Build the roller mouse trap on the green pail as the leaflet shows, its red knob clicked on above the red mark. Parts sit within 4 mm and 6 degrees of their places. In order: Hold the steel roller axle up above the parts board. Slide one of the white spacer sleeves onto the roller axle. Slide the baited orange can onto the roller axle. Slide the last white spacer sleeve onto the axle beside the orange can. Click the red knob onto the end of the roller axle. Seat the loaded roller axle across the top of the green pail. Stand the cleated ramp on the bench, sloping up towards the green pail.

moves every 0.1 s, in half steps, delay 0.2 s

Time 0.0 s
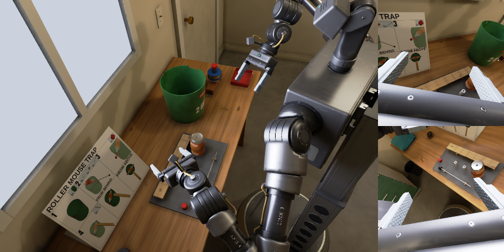C549 R542678450445568451454525585110e593621544 L464704390447539576582501557110e534703292

hold
B500500497
B500500489
B500500478
R501500503e505490498 L501500503 B500500467
Re508484497 B500500457
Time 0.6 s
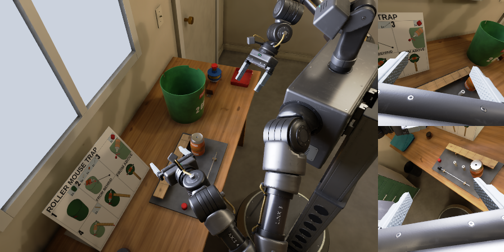C549 R542678452444568452455525586110e594621545 L464704392449539577583501555110e533703293

L500498504 B500500447
Re505488498 B500500439
B500500432
L502500501 B500500427
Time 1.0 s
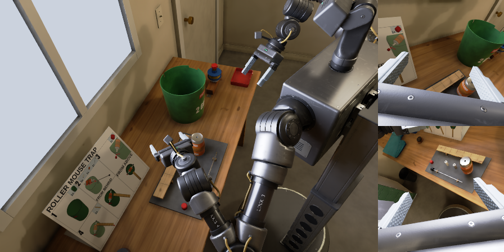C549 R549679461438568460467525591110e611619545 L463704413460539583590501544110e519703303

R502500501e506490496 L502500501 B500500422
B500500419
B500500419
B500500419
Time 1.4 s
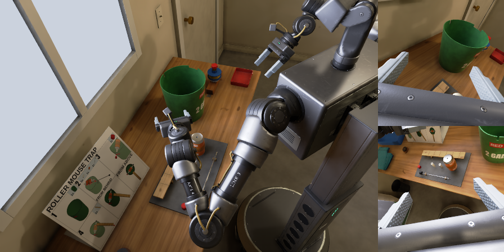C549 R561679474431568474488525596110e641617542 L467705446479539590597501523110e498703326

B500500421
L500500500 B500500423
B500500430
B500500437
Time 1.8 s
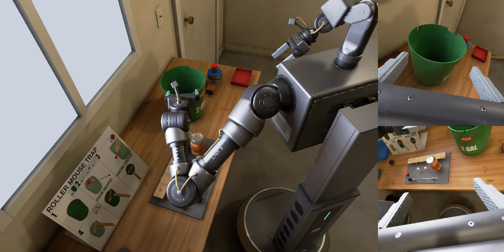C549 R580679485427568493514525596110e678616528 L482704483503539592600501497110e479703363

B500500445
Re498508506 L499500497 B500500452
B500500461
Re498512506 L499500497 B500500473
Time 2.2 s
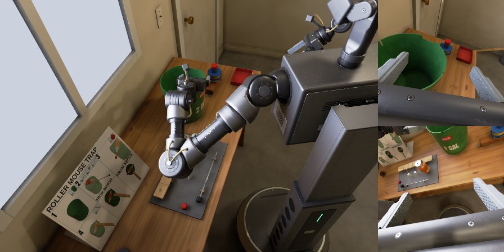C549 R592679489426568504528525593110e693616518 L495704502517539591598501481110e473703381

B500500484
R496500498e495524511 L497500497 B502500494
R496498498e495520511 B511500499
Re498510506 B526500501
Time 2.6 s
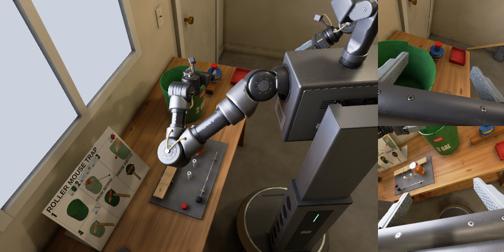C549 R598679491427568510535525590110e703618511 L502704510523539589597501474110e472703393

B542500501
B552500501
B557500500
B555500500
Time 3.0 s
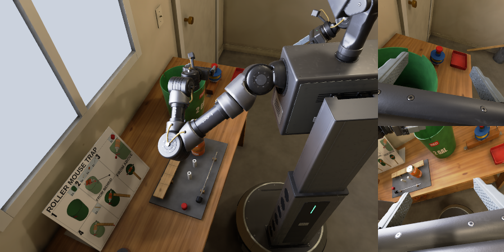C549 R597678505427568510535524591110e702621528 L501704524523538589597501475110e472703409

B548500500
B535500500
B518500500
B506500502
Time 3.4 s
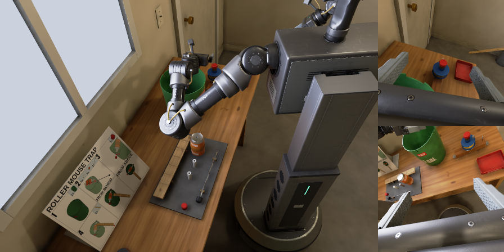C549 R597679527427568509535525590110e702621548 L501705546523539589597501474110e471703429

B499500506
B499500513
B500500520
Re500490496 L498502504 B500500527
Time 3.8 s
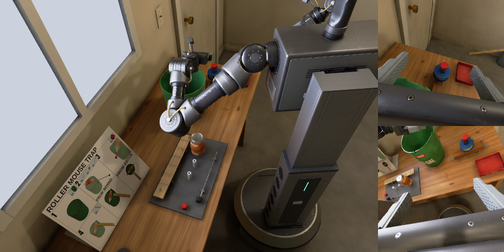C549 R596678526427567508533525591110e700621551 L499704544522539590597501476110e472703428

B500500533
B500500538
B500500544
L500498496 B500500549
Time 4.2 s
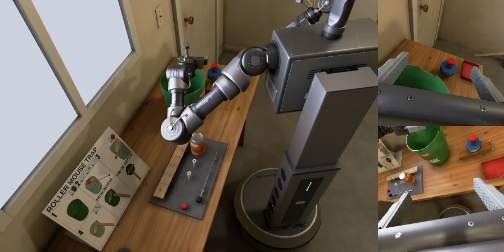C549 R588679526426568501525525594110e690620558 L490705534513539591599501485110e474703415

R498500499 B500500555
Re496510505 B500500560
B500500565
L499500497 B500500569
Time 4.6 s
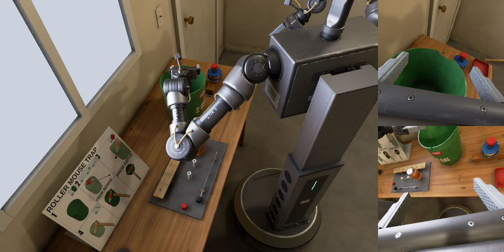C549 R578678521427568491512525596110e677620566 L480704516501539592600501499110e479703399

B500500573
B500500576
B500500579
L500500500 B500500582
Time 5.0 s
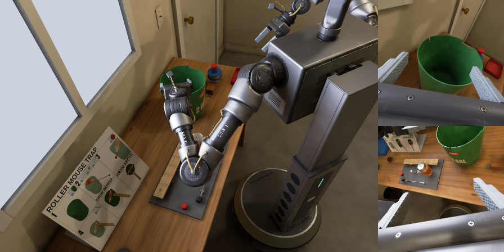C549 R563678512430568476492525596110e651621577 L468704487482539590598501519110e491703373

B500500583
B500500586
B500500587
B500500589
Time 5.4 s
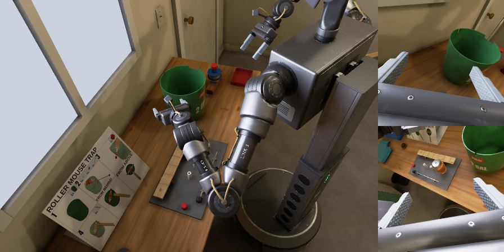C549 R549678499438568460469525592110e619621582 L462704451461539583591501542110e512703346

B500500587
R500500500 B500500588
B500500586
B500500585
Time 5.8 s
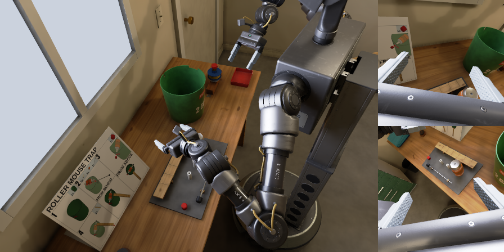C549 R537678480450568446446525581110e584621580 L466704412441539571577501564110e541703324

B500500583
B500500581
B500500579
B500500576
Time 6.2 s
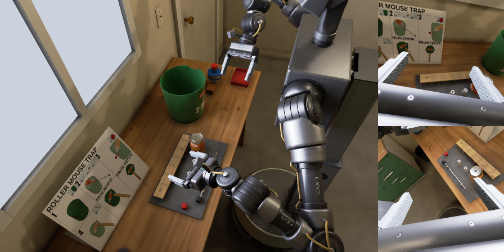C549 R531678461465568435428525565110e552621568 L479704378425539554559501581110e574703310

B500500571
B500500567
R501500503 B500500562
B500500558
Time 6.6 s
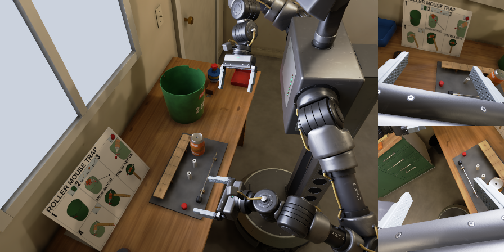C549 R530678443480568429416525548110e526621552 L497704350415539536540501592110e605703305

L499500502 B500500553
B500500548
B500500542
L499498502 B500500536
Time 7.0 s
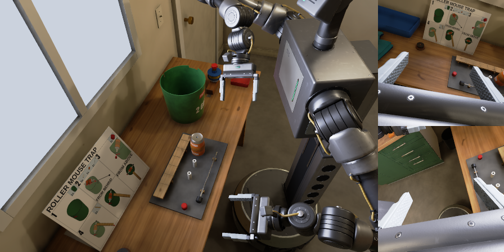C549 R532679428493568427408525531110e506621532 L517705331410539520522501598110e634703306

B500500530
B500500523
L499500502 B500500516
R498500504 L497500503 B500500510
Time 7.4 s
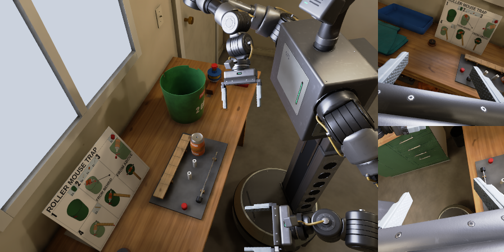C549 R534679421500568426406525523110e499621522 L528704323409539512513501599110e647703309

hold
hold
hold
hold
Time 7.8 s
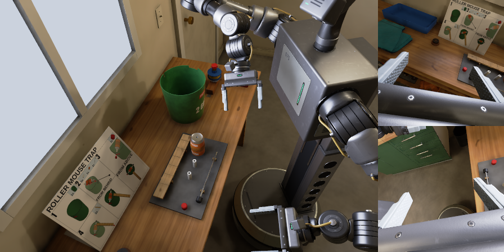C549 R535679420501568426405525521110e498621520 L530704321408539510511501599110e649703309

R500502500500500500460 L500502500500500500460
R495512496502500501460 L496512500499500497460
R487528490506500502460 L490526504500500496460
R474550480509502504500 L480546516499500491460
R464572472511504505460 L474564526498500488467
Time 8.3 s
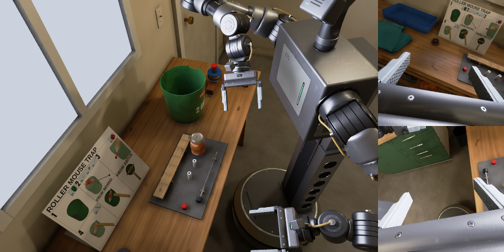C549 R534679420501568427405524521109e497622520 L529705322409539510511501599098e649704309

R458586467513504505466 L469570543499500487500
R456590466513502505500 L467570558499500487500
R454590465515502506500e485558448 L467562573498498488500
R455588468513504505500e492552449 L470556581500500489500
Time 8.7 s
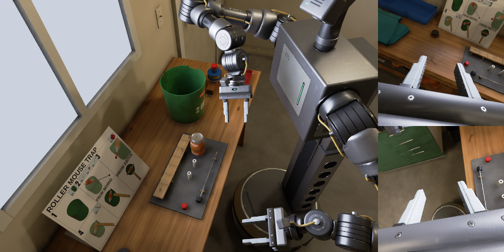C549 R527695413497574433405519525046e493634508 L524719328412547510511501599050e640709308

R455588468513504505500e495550450 L470550585500500489500
R458588467513504505500 L472548586499500491500
R456588466513504505500 L472542586499500491500
R456586466512504507500 L475538583
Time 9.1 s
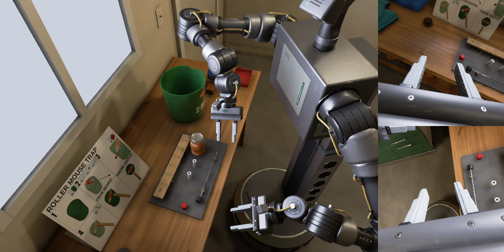C549 R519711407494579439405514528046e491642501 L518729342415553509511500599050e629716309

R456588466514502508500 L481526564500500496500
R458588467515502506500 L490518544500502496500
R458588467515504506500 L496508520
R456590466515504506500
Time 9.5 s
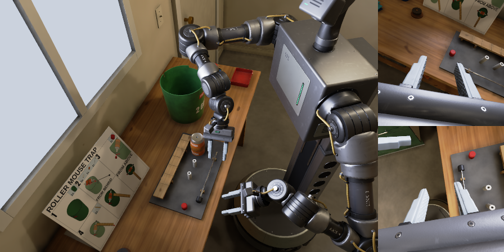C549 R510729400489584447405507531046e492654490 L513736358418556508510500599050e615727316

R458590467517504507500
R459588469518504508500
R462584471518504510500
R465578474518506510500
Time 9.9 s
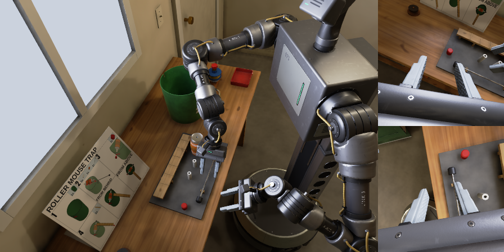C549 R500750393484590459406499533046e496666475 L512738361419557509511500599050e612728317

R475560483516504509500
R483538488513504505500
R492518494
hold
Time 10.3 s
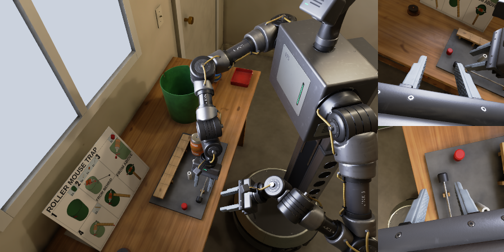C549 R494764388479593469407490535046e502672465 L512738361419557509511500599050e612728317

hold
hold
hold
R498506499
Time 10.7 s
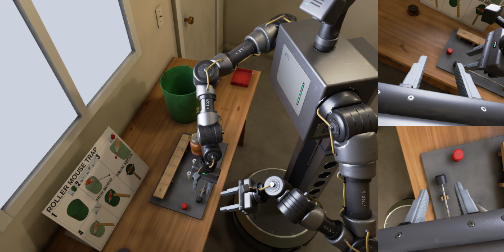C549 R493766387477593472407488536046e504673462 L512738361419557509511500599050e612728317

R497516497
R494528493
R492536488
R490540487
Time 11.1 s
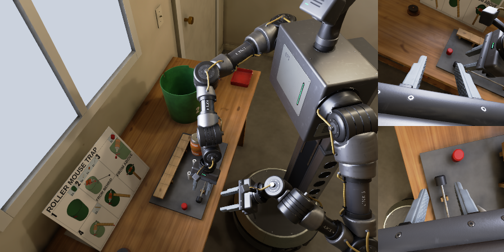C549 R492768387477593472407488536046e504674461 L512738361419557509511500599050e613728317

R490542487e520540489
R489542489e522542485
R491540490e522536483
R492532492e518528488
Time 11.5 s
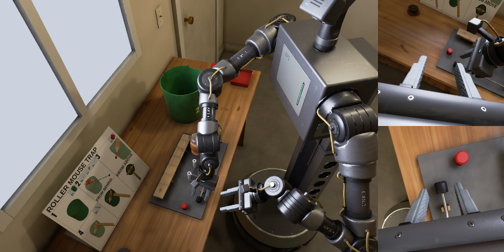C549 R490777384477593472407488536046e509683458 L512738361419557509511500599050e613728317

R496522494e514522493
R497510497e507514499
hold
hold
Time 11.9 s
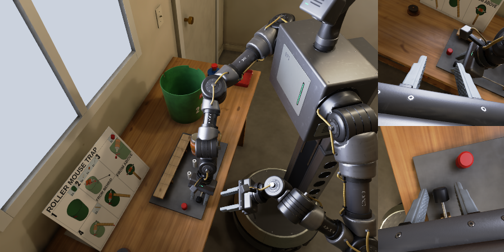C549 R489782383477593472407488536046e512687456 L512738361419557509511500599050e613728317

R499500502500498500460
R497500501500500500460
R498500499500500500460
R500500500500500500469
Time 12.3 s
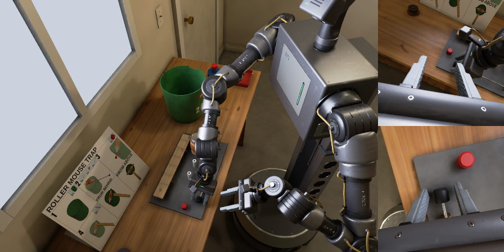C549 R489782383477593472407488535031e512688456 L512738361419557509511500599050e613728317

hold
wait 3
R500492500
R500482500
R499460502
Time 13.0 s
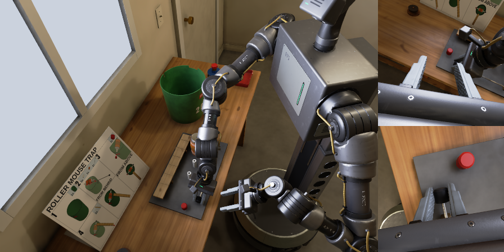C549 R489782383477593472407488535025e512688456 L512738361419557509511500599050e613728317

R498440506 L499500502
R493420510500502500500 L495506511
R488410519501506498500 L489514526
R483414525500512496500 L480528546
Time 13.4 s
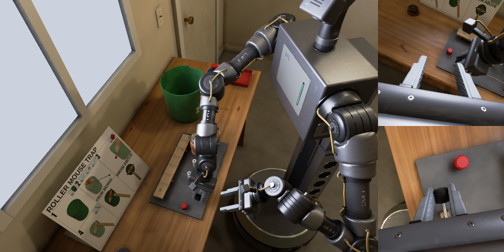C549 R488773383477593472407488536025e507680459 L512738361419557509511500599050e613729318

R480424531496518494500 L471540564500498500500
R480440533495526491500 L466548575e514598702
R480454533496530490500 L466548579e525576722
R480466531496530490500 L469544572e524546713
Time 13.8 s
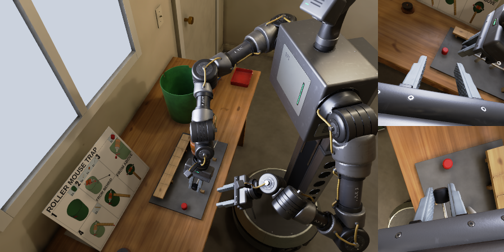C549 R486758387477593473410490543025e502672464 L508743369418557509511500599050e612740335

R483474525495528491500 L474540561e518522697
R483480523494524493500 L471530553501500503500e509506597
R486486518495518496500 L476520542e492496442
R490490513497514497500 L486518529e472486347
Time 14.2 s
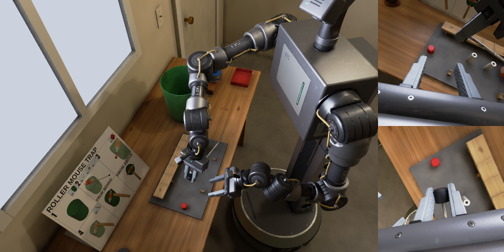C549 R482751394478594474420498560025e499669470 L502752383419558509511500599050e616751375

R492492508499512497500 L497524518498498499500e456478349
R492492508499510497500 L496522516501498498500e449478400
R493490512497510497500 L493518521e451482438
R491490516497510497500 L491514527e455488463
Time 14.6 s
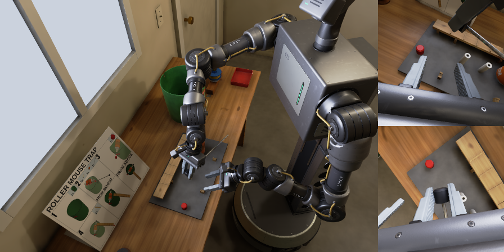C549 R479748397477594474428502570025e497668474 L498757391418557509511500599050e608748353

R486488522495516496500 L483522540e441492479
R478484532493526495500 L471538557e430496505
R469480541491534492500 L466546570e431502529
R465480546489536491500 L465546576e435504540
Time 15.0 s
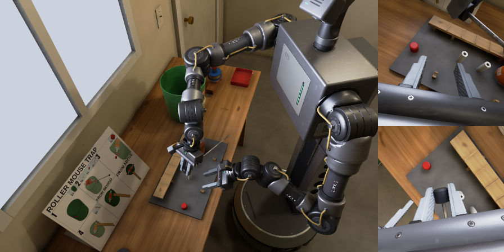C549 R477746400477594474436506576025e495668479 L495761397418557509510500599050e597746348

R465482550488534493500 L473538564e442500529
R466482549489534495500 L481526544e451494514
R466484549489536495500 L492516523e468492504
R464486548489536495500 Le485496500
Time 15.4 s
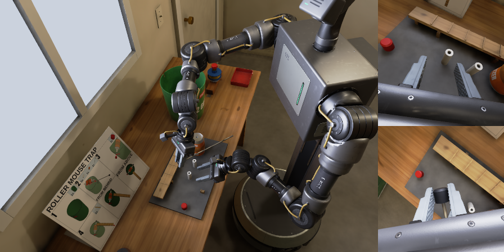C549 R471742408476593472454514588025e493668487 L489769410418557509510500599050e587746354

R464488550488536497500 L500500500500500500500
R462488553488534497500 L500498500
R461490555487536499500
R459488554487534499500
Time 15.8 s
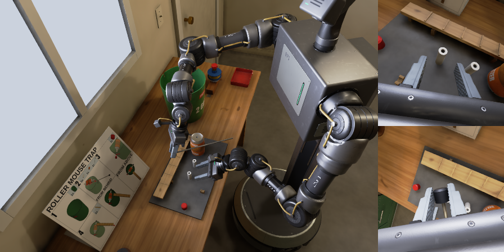C549 R463739418471591471478523595025e491668498 L488772413419557509510500599050e583745354

R459490554487534499500
R458490554487534501500
R459490556487536501500
R458490558488536502500
